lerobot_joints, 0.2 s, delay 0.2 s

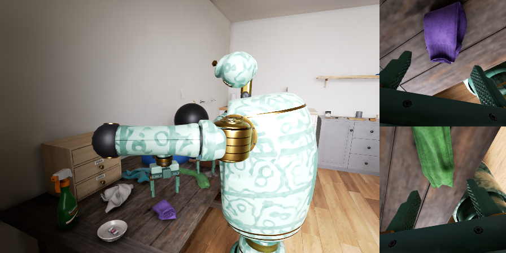R joints 87 58 -100 140 100 -99 170, 320 -214 89, -1 -1 -100, -83 -56 2, 70. L joints 102 32 -108 124 108 -89 74, 378 101 111, 0 -1 -100, -71 -71 1, 90. Torso joints 277. Base. Camera -47 774 539, 41 -89 -19, -91 -42 0
{"right_j1.pos": 86.8, "right_j2.pos": 58.0, "right_j3.pos": -100.0, "right_j4.pos": 140.0, "right_j5.pos": 100.3, "right_j6.pos": -99.5, "right_j7.pos": 170.4, "right_grip.pos": 64, "left_j1.pos": 101.8, "left_j2.pos": 31.7, "left_j3.pos": -107.6, "left_j4.pos": 123.7, "left_j5.pos": 108.0, "left_j6.pos": -88.9, "left_j7.pos": 74.1, "left_grip.pos": 82, "t1.pos": 277.3, "forward.pos": 0.0, "left.pos": 0.0, "turn_left.pos": 0.0}

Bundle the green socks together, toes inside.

{"right_j1.pos": 86.8, "right_j2.pos": 58.0, "right_j3.pos": -100.0, "right_j4.pos": 139.9, "right_j5.pos": 100.3, "right_j6.pos": -99.4, "right_j7.pos": 170.4, "right_grip.pos": 64, "left_j1.pos": 102.1, "left_j2.pos": 31.1, "left_j3.pos": -107.8, "left_j4.pos": 122.7, "left_j5.pos": 108.6, "left_j6.pos": -88.6, "left_j7.pos": 76.7, "left_grip.pos": 82, "t1.pos": 277.3, "forward.pos": 0.0, "left.pos": -0.1, "turn_left.pos": 0.0}
